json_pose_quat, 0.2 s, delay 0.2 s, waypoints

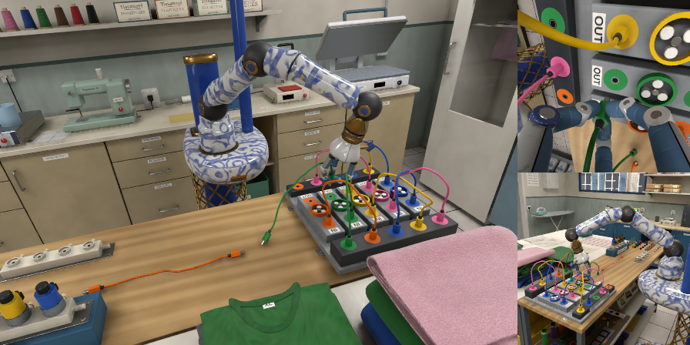R 461 289 124, -27 -21 -94, 89 -43 -16, 9, tips 0 -13 144, 10 5 143, -12 7 144. Base. Camera 1201 -126 612, -85 21 -48, 28 96 -7
{"arm": {"position": [0.461, 0.289, 0.124], "rotation": [0.014, 0.827, 0.535, -0.172], "gripper": 0.009, "thumb": [0.000, -0.013, 0.144], "index": [0.010, 0.005, 0.143], "middle": [-0.012, 0.007, 0.144]}, "base": [0.000, 0.000, 0.000]}

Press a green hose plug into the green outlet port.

{"arm": {"position": [0.460, 0.294, 0.094], "rotation": [0.010, 0.834, 0.523, -0.174], "gripper": 0.011, "thumb": [-0.001, 0.011, 0.128], "index": [-0.007, -0.007, 0.131], "middle": [0.013, -0.014, 0.122]}}
